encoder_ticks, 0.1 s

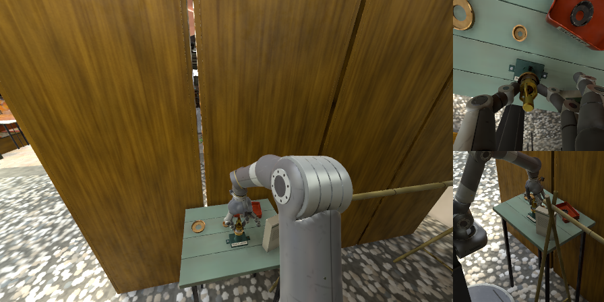R joints 14 20 16 109 -23 61 68, 555 -1 120, 0 0 -100, 20 -98 0, 31, tips 0 -29 176, 30 95 176, 0 26 179, -30 94 176. Torso joints 752. Base. Camera 31 143 776, 90 -14 -42, -15 -99 0
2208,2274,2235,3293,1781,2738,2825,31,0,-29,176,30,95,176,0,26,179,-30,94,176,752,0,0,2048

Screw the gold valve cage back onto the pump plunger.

2221,2275,2251,3293,1773,2740,2733,35,0,-31,176,30,95,176,0,28,179,-30,94,176,752,0,0,2048
